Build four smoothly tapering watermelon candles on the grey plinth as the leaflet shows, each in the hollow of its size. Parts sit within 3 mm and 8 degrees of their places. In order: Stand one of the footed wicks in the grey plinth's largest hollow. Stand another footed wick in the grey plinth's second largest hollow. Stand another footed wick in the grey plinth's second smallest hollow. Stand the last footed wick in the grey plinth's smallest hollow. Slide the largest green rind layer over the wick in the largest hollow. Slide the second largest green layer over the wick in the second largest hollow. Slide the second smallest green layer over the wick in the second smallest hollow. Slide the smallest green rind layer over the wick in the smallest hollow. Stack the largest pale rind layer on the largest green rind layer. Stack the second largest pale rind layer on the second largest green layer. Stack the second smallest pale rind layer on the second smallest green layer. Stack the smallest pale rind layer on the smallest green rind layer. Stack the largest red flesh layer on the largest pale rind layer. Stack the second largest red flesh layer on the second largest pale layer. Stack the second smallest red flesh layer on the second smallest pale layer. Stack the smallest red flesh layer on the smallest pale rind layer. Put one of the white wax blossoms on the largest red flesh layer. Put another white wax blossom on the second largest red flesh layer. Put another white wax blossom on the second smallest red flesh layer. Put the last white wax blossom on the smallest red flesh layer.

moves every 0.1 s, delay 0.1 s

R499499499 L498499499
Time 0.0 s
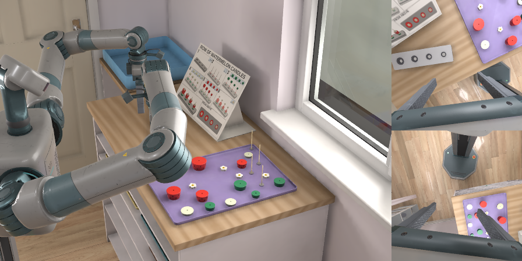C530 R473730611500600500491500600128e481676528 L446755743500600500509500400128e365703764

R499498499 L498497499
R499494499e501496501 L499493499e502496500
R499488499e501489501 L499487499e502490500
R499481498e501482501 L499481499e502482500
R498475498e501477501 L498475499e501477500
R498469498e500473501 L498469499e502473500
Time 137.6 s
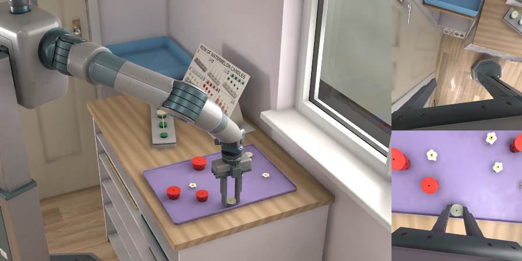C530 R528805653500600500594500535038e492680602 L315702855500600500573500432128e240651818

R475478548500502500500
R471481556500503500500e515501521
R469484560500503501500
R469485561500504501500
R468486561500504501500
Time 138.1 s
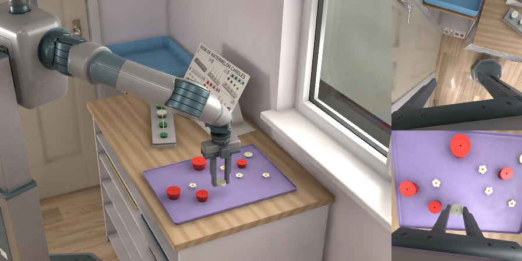C530 R519796672500600500594500533038e495679606 L315702855500600500573500432128e240651818

R468486561501505500500
R468486561501505500500
R468485561501505500500e521504547
R468486561500504500500
R469486561500504500500
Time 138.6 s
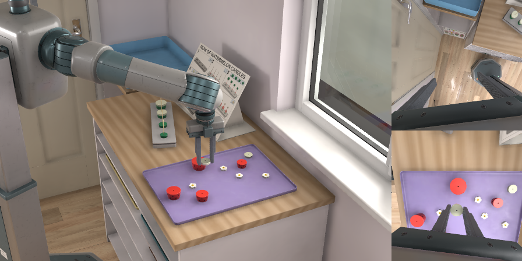C530 R506790697500600500597500526038e503682622 L315702855500600500573500432128e240651818

R469486561500504500500
R468486560500504501500
R468486560501504501500
R468486560501505500500e509505564
R468486561501505500500e507502566
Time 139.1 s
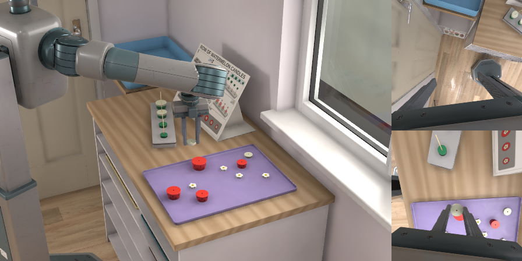C530 R492785722500600500598500520038e509685646 L315702855500600500573500432128e240651818

R468485561500505500500 Le500499500
R469485561500504500500
R469485560500504500500
R469486560501504500500
R469486559501504500500
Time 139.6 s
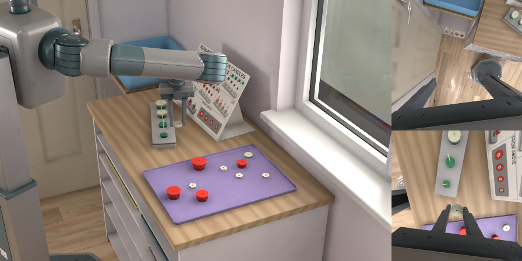C530 R479779748500600500599500514038e510685673 L315702855500600500573500432128e240651818

R469487558e487499564
R472488554
R477492545
R482496534
R489501521
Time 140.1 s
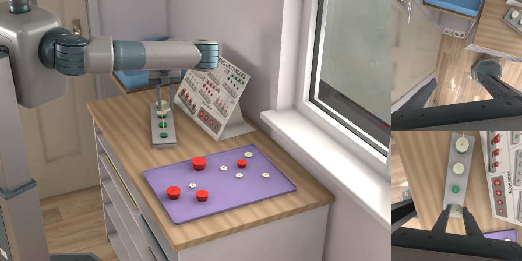C530 R467774771500600500599500510038e505685698 L315702855500600500573500432128e240651818

R493504511
R497506504
R498505502
hold
hold
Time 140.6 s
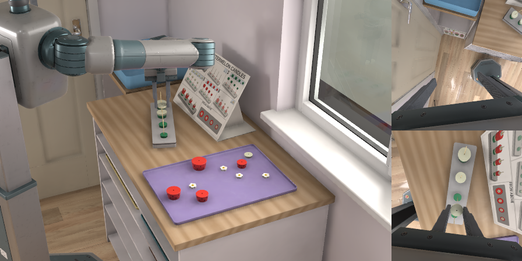C530 R463776778500600501599500510038e502687704 L315702855500600500573500432128e240651818

hold
hold
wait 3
R501499497
hold
hold
